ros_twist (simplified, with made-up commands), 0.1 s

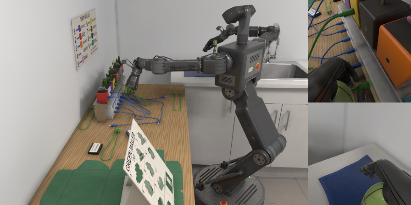R 430 -299 199, 11 41 -91, 96 -27 0, 96, tips 15 -12 123, 21 106 124, 4 106 125, -13 107 122, -28 104 102. L 589 426 30, 45 13 -88, 61 -76 20, 9, tips 18 -30 106, 18 -64 107, 7 -43 75, -10 -40 66, -21 -39 60. Base. Camera -769 1580 764, 63 -66 -41, -73 -69 -1

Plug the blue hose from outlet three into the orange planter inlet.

right_twist: {linear: {x: 0.005, y: -0.001, z: -0.002}, angular: {x: 0.00, y: 0.00, z: 0.00}}
right_gripper: {position: 0.096}
right_thumb: {thumb_x: 0.000, thumb_y: 0.000, thumb_z: 0.000}
right_index: {index_x: 0.000, index_y: 0.000, index_z: 0.000}
right_middle: {middle_x: 0.000, middle_y: 0.000, middle_z: 0.000}
right_ring: {ring_x: 0.000, ring_y: 0.000, ring_z: 0.000}
right_little: {little_x: 0.000, little_y: 0.000, little_z: 0.000}
left_twist: {linear: {x: -0.109, y: -0.093, z: 0.077}, angular: {x: 0.00, y: 0.01, z: -0.44}}
left_gripper: {position: 0.009}
left_thumb: {thumb_x: 0.000, thumb_y: 0.000, thumb_z: 0.000}
left_index: {index_x: 0.000, index_y: 0.000, index_z: 0.000}
left_middle: {middle_x: 0.000, middle_y: 0.000, middle_z: 0.000}
left_ring: {ring_x: 0.000, ring_y: 0.000, ring_z: 0.000}
left_little: {little_x: 0.000, little_y: 0.000, little_z: 0.000}
cmd_vel: {linear: {x: 0.000, y: 0.000}, angular: {z: 0.00}}
